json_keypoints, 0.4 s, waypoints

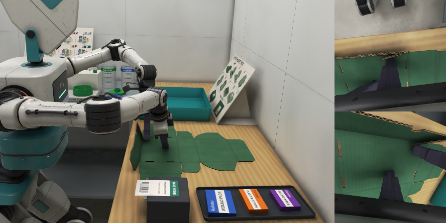R 519 12 17, 17 43 -89, 0 90 43, 0. L 450 78 23, 0 -14 -99, 2 99 -14, 0. Camera 431 -1148 564, 7 94 -33, 100 -7 3
{"right": {"points": [498.9, -39.3, 123.4, 519.4, 2.8, 12.4, 519.5, 20.8, 21.1]}, "left": {"points": [449.2, 94.5, 142.2, 449.8, 88.1, 22.0, 449.4, 68.3, 24.7]}}

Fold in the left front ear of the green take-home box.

{"right": {"points": [495.4, -37.2, 109.0, 512.7, 3.6, -2.9, 512.8, 21.8, 5.5]}, "left": {"points": [491.5, 122.3, 152.2, 491.7, 115.2, 31.9, 491.3, 95.4, 34.8]}}
